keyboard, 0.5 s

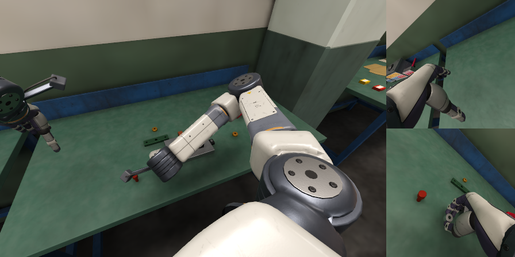R -129 542 338, -1 100 3, -38 -4 92, 16, tips 15 33 124, 24 63 125, 6 63 124, -10 41 57, -21 40 52. L -412 331 318, 0 100 0, 72 0 -69, 96, tips 15 12 123, 21 -106 124, 4 -106 125, -13 -107 122, -28 -104 102. Base. Head -46 43. Camera 583, 0 68 73, 100 0 0

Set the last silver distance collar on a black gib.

R> d39 r78 w67 x15 thumb 1 2 -1 index 0 -1 -1 middle 0 0 1 ring 0 1 -1
